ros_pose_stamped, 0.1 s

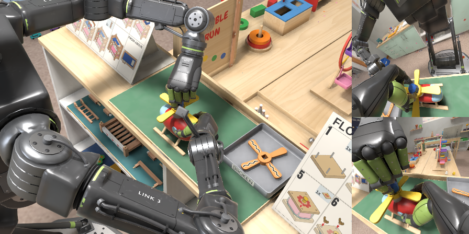R 450 -28 76, -19 71 -68, 96 28 2, 44, tips 16 17 124, 22 77 125, 5 76 125, -12 71 121, -28 88 110. L 442 1 155, 0 -1 -100, 79 61 -1, 13, tips 14 -27 125, 15 -65 125, 7 -45 63, -10 -43 56, -22 -42 51. Base. Camera 17 -716 994, 34 59 -73, 87 -50 0
right_pose: {position: {x: 0.4497, y: -0.0284, z: 0.0759}, orientation: {x: -0.548, y: -0.734, z: -0.247, w: 0.315}}
right_gripper: {position: 0.0439}
right_thumb: {thumb_x: 0.0164, thumb_y: 0.0175, thumb_z: 0.1244}
right_index: {index_x: 0.0220, index_y: 0.0766, index_z: 0.1254}
right_middle: {middle_x: 0.0047, middle_y: 0.0761, middle_z: 0.1254}
right_ring: {ring_x: -0.0118, ring_y: 0.0713, ring_z: 0.1213}
right_little: {little_x: -0.0275, little_y: 0.0878, little_z: 0.1097}
left_pose: {position: {x: 0.4421, y: 0.0013, z: 0.1545}, orientation: {x: 0.439, y: 0.898, z: -0.007, w: 0.001}}
left_gripper: {position: 0.0125}
left_thumb: {thumb_x: 0.0141, thumb_y: -0.0272, thumb_z: 0.1247}
left_index: {index_x: 0.0152, index_y: -0.0645, index_z: 0.1254}
left_middle: {middle_x: 0.0065, middle_y: -0.0449, middle_z: 0.0627}
left_ring: {ring_x: -0.0099, ring_y: -0.0431, ring_z: 0.0557}
left_little: {little_x: -0.0219, little_y: -0.0421, little_z: 0.0509}
base: {forward: 0.0000, left: 0.0000, turn_left: 0.000}

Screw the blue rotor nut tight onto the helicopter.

right_pose: {position: {x: 0.4497, y: -0.0297, z: 0.0706}, orientation: {x: -0.550, y: -0.735, z: -0.245, w: 0.312}}
right_gripper: {position: 0.0292}
right_thumb: {thumb_x: 0.0142, thumb_y: 0.0506, thumb_z: 0.1145}
right_index: {index_x: 0.0202, index_y: 0.0565, index_z: 0.1214}
right_middle: {middle_x: 0.0050, middle_y: 0.0644, middle_z: 0.1218}
right_ring: {ring_x: -0.0114, ring_y: 0.0676, ring_z: 0.1206}
right_little: {little_x: -0.0276, little_y: 0.0889, little_z: 0.1096}
left_pose: {position: {x: 0.4428, y: 0.0020, z: 0.1555}, orientation: {x: 0.424, y: 0.906, z: -0.003, w: 0.001}}
left_gripper: {position: 0.0104}
left_thumb: {thumb_x: 0.0141, thumb_y: -0.0252, thumb_z: 0.1247}
left_index: {index_x: 0.0152, index_y: -0.0655, index_z: 0.1254}
left_middle: {middle_x: 0.0065, middle_y: -0.0450, middle_z: 0.0627}
left_ring: {ring_x: -0.0100, ring_y: -0.0433, ring_z: 0.0556}
left_little: {little_x: -0.0214, little_y: -0.0418, little_z: 0.0513}
